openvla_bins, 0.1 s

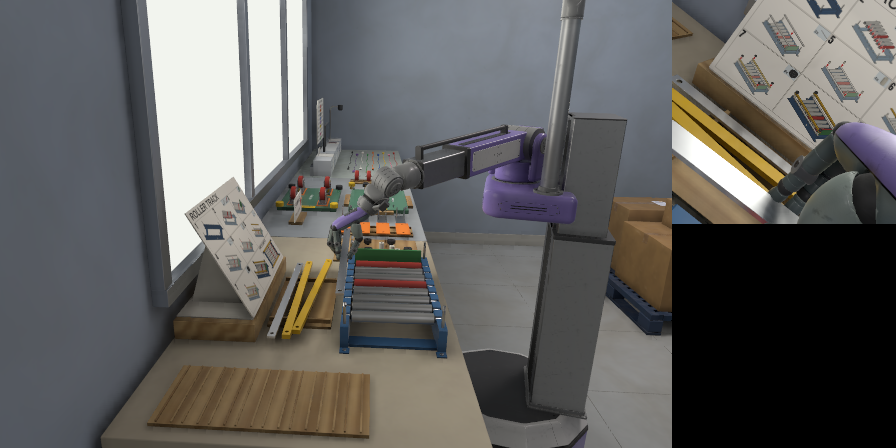R 23 84 1380, -2 98 19, -100 -2 -2, 14, tips 16 34 121, 22 63 123, 4 63 122, -13 62 120, -27 60 108. Base. Camera 633, 1 -96 -29

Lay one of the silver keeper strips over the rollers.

147 122 125 128 128 129 1 128 128 128 128 128 128 128 128 128 128 128 128 128 128 128 128 128 128
